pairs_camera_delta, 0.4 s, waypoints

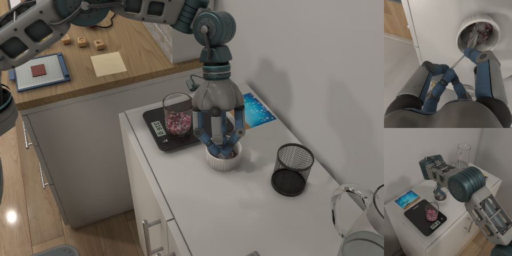R 63 46 835, 6 96 28, 99 -1 -17, 0, tips 0 -9 156, 62 0 162, 0 10 157, 8 0 142. Camera 709, 1 -73 -68

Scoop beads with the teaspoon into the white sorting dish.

position x=-4 y=-9 z=-23 rotation rx=+6.9 ry=+2.8 rz=+7.9 grip=+1 thumb thumb_x=+0 thumb_y=+6 thumb_z=-3 index index_x=+0 index_y=+0 index_z=+0 middle middle_x=+0 middle_y=-4 middle_z=-2 ring ring_x=-6 ring_y=+0 ring_z=+5
